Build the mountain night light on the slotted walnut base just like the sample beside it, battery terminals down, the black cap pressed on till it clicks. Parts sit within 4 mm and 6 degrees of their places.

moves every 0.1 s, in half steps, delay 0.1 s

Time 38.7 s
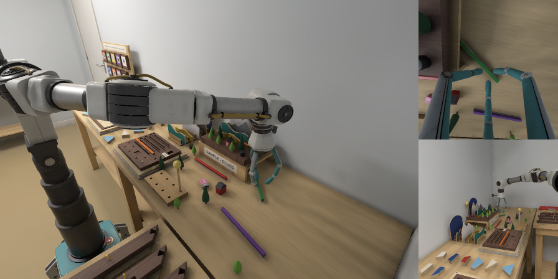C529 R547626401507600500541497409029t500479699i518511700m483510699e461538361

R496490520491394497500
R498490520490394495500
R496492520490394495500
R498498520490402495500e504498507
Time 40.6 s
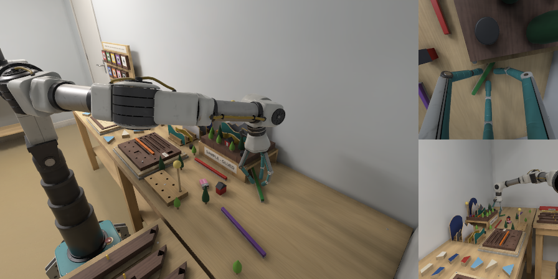C529 R547633409512599500599488502029t500479699i518511700m483510699e462540364

hold
hold
hold
Rt500503500i497498500m501499500
Rt500505500i495497500m503498500
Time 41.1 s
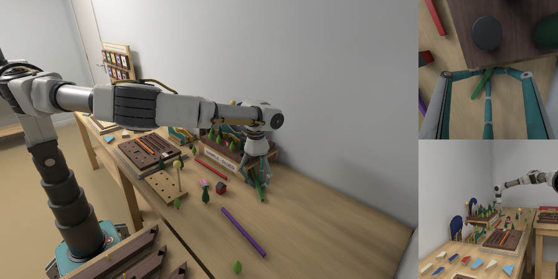C529 R547636409512599500599488502029t500479699i518511700m483510699e463541365

Rt500505500
Rt500505500i495497500m503498501
Rt500505500i495497500m503498501
Rt500505500i495497500m504498500
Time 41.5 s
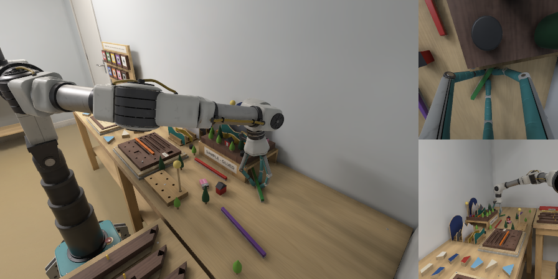C529 R547636409512599500599488502019t500484699i513508700m485508699e463541365

Rt500499500i499499500m505497500
Rm505497499
Rt500499499m505496499
Rm505496499
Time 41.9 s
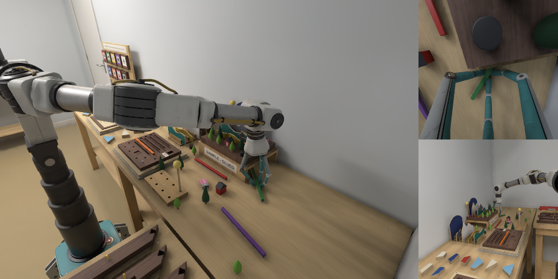C529 R547636409512599500599488502014t500484700i511507700m490507700e463541365

hold
Ri498498499m501499500
Rt500508498i490494496m507495497
Rt500514495i483490493m514491493
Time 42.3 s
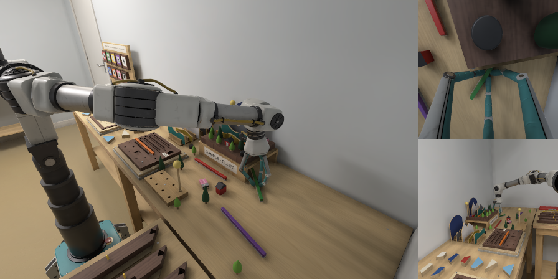C529 R547636409512599500599488502012t500483700i511506700m493505700e463541365

R499494498t500518493i481489491m519488490
R512488486i486489493m516487491
R528482470i486488493
R549482449t500515495m515486492
